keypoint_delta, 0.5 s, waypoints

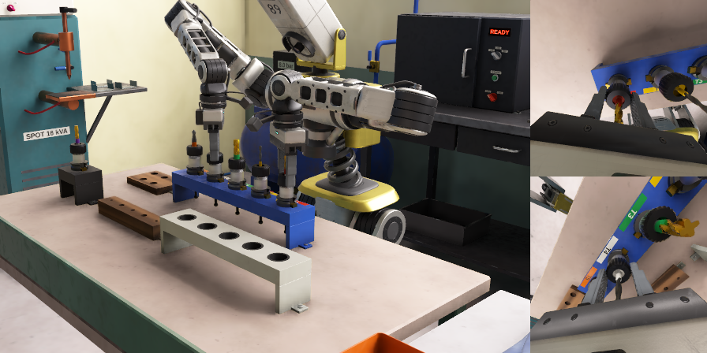R -128 406 1605, 0 100 0, 2 0 -100, 41. L 49 413 1408, 0 100 0, -29 0 96, 41. Base. Camera 561, 0 28 96, 100 0 0

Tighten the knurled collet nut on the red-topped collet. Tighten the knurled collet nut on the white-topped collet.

R500500500535500505465500495 L500498501532500514469500485 B500500500
